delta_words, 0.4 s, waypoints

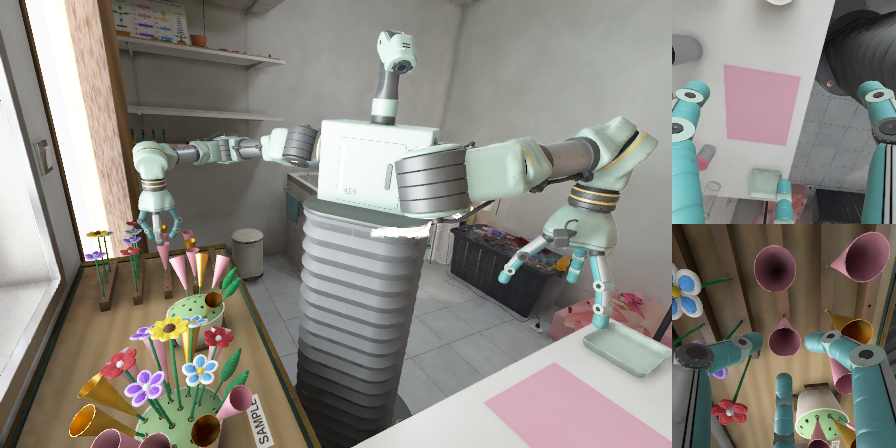R -502 416 873, 0 100 0, 99 0 -14, 47, tips 0 -32 146, 27 16 147, -27 16 146. L 406 266 462, 0 100 0, -92 0 38, 142, tips 0 82 147, 71 -41 147, -71 -41 147. Base. Camera 591, 3 36 93, 100 -8 0

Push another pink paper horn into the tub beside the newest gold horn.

R down 28 away 1 ccw 1 open 1t500500500i500500500m500500500 L right 0 tipaway 0 B500500500
